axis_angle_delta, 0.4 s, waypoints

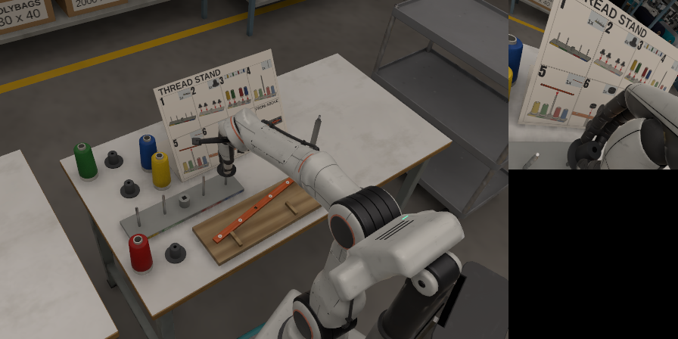R 524 -243 873, 1 2 -100, 65 -76 -1, 21, tips 22 43 177, 34 85 178, 9 85 178, -15 61 80, -31 60 73. Base. Camera -16 523 1890, 34 -58 -74, -81 -58 8

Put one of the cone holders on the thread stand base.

position: -0.1 0.1 -5.1; gripper: 0.6; thumb: 0.0 1.4 -0.3; index: -0.1 -0.7 -0.2; middle: -0.1 -0.8 -0.3; ring: 0.0 0.1 0.0; little: 0.1 0.0 0.0
base: 0.0 0.0 0.0
